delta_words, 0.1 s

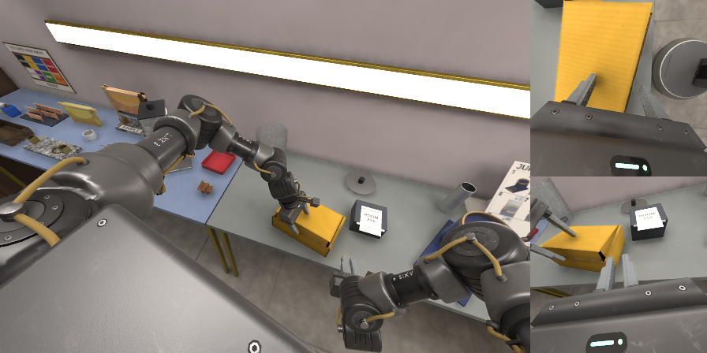R 252 677 242, 20 43 88, 97 0 -22, 14. L 130 713 399, 37 93 -6, -54 16 -83, 75. Base. Camera 822, 0 76 65, 100 0 0

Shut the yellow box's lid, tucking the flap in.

R down 1 away 1 tipaway 0 L left 2 down 10 near 4 tipnear 5 tipleft 4 close 1 B500500500
